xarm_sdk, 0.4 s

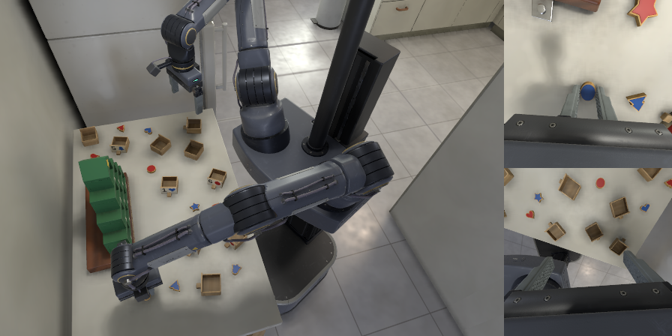R 236 -325 295, 0 0 -100, 0 -100 0, 110. L 632 -16 17, 0 0 -100, -95 30 0, 24. Base. Camera 661 361 1012, -45 -41 -80, -73 67 7
right.set_servo_cartesian([235.9, -324.9, 295.1, -180.0, 0.1, 0.0])
right.set_gripper_position(850)
left.set_servo_cartesian([632.2, -15.9, 16.5, 179.8, 0.0, -107.3])
left.set_gripper_position(189)
base.move(0.0, 0.0, 0.0)

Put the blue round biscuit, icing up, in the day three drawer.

right.set_servo_cartesian([236.0, -324.8, 295.1, -180.0, 0.0, 0.0])
left.set_servo_cartesian([631.0, -16.1, 49.4, 179.8, 0.1, -106.7])
left.set_gripper_position(178)
base.move(0.1, -0.1, 0.0)
